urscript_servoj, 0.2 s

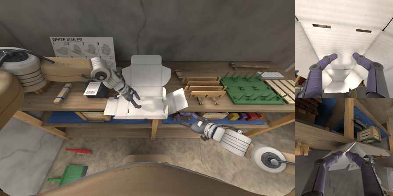R joints 18 65 -73 138 19 -38 -49, 349 -181 57, 71 48 -52, -56 83 0, 6, tips 0 -11 146, 0 12 147. L joints 92 17 -113 81 -40 10 -12, 455 50 25, 7 -46 -88, 99 16 0, 40, tips 0 31 146, 0 -25 147. Torso joints 470. Base. Head 0 52. Camera 98 -1 532, 61 0 -79, 0 -100 0
servoj([0.3220, 1.1289, -1.2746, 2.4062, 0.3361, -0.6677, -0.8489]) # right
rq_move(242) # right
set_thumb([0.000, -0.011, 0.146]) # right
set_index([0.000, 0.012, 0.147]) # right
servoj([1.5980, 0.2951, -1.9750, 1.4214, -0.6916, 0.1788, -0.2153]) # left
rq_move(174) # left
set_thumb([0.000, 0.031, 0.146]) # left
set_index([0.000, -0.025, 0.147]) # left
set_torso([0.470])
set_base([0.000, 0.000, 0.0000])
set_head([-0.0005, 0.9093])

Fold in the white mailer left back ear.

servoj([0.3058, 1.1360, -1.2746, 2.4319, 0.3546, -0.6935, -0.8674]) # right
rq_move(244) # right
set_thumb([0.000, -0.012, 0.147]) # right
set_index([0.000, 0.011, 0.147]) # right
servoj([1.6021, 0.3034, -1.9703, 1.4445, -0.6937, 0.1592, -0.2023]) # left
rq_move(158) # left
set_thumb([0.000, 0.033, 0.146]) # left
set_index([0.000, -0.032, 0.147]) # left
set_base([0.000, 0.000, -0.0002])
